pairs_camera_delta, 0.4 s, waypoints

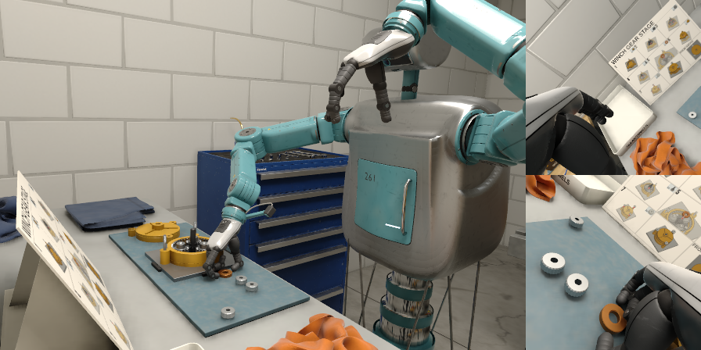R -90 246 952, 9 99 6, -66 11 -74, 27, tips 16 18 106, 16 76 107, 6 44 74. L 159 -98 643, -4 98 18, 87 -5 49, 96, tips 15 12 123, 21 -106 124, 4 -106 125. Base. Camera 1226, 4 -98 -18

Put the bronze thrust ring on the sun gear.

R: position x=+0 y=+0 z=+0 grip=-8 thumb thumb_x=+1 thumb_y=+5 thumb_z=+0 index index_x=+1 index_y=-8 index_z=+1 middle middle_x=+0 middle_y=+0 middle_z=+0 | base forward=+0 left=+0 turn_left=+0.0
